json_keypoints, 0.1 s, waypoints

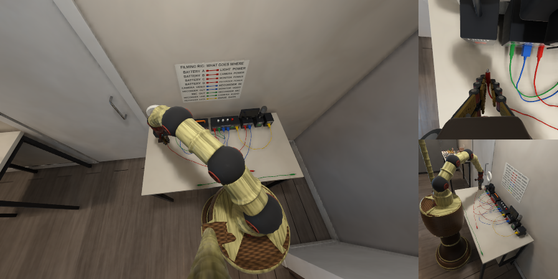R 590 463 82, 2 -1 -100, 11 -99 1, 10. Base. Head -6 61. Camera 45 192 1050, 48 -6 -88, -11 -99 1
{"arm": {"points": [587.2, 463.6, 201.6, 588.4, 477.7, 81.4, 591.6, 447.4, 81.8]}, "base": [0.0, 0.0, 0.000], "head": [-0.109, 1.065]}

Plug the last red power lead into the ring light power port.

{"arm": {"points": [627.1, 487.2, 177.4, 631.2, 496.8, 57.4, 631.7, 476.8, 57.5]}, "head": [-0.120, 1.065]}
